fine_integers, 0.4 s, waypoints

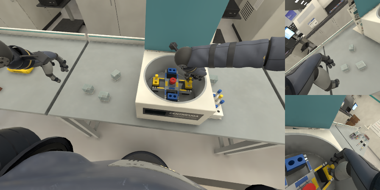R 565 -142 173, 2 -2 -100, 59 -81 3, 7, tips 16 37 123, 23 58 125, 6 60 124, -10 43 56, -22 42 51. L 380 420 279, 0 0 -100, -99 -15 0, 44, tips 15 -17 124, 24 -76 126, 7 -76 125, -10 -40 66, -21 -39 59. Base. Camera 117 15 665, 52 11 -85, 21 -98 0
56490,-14168,17302,29647,9609,282,715,1570,3697,12338,2332,5828,12480,578,5997,12447,-1040,4334,5552,-2212,4204,5091,37995,41983,27872,-23776,20452,-17,4351,1464,-1742,12419,2390,-7592,12558,668,-7594,12518,-990,-4010,6599,-2142,-3905,5947,0,0,0

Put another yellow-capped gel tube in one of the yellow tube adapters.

56392,-14150,17556,29660,9618,244,1128,1566,3418,12340,2351,6096,12436,620,6209,12489,-1015,4282,5568,-2172,4199,5089,38032,41973,27855,-23777,20452,-12,4339,1471,-1749,12420,2386,-7597,12589,665,-7520,12548,-994,-4010,6571,-2071,-3917,5898,4,0,0
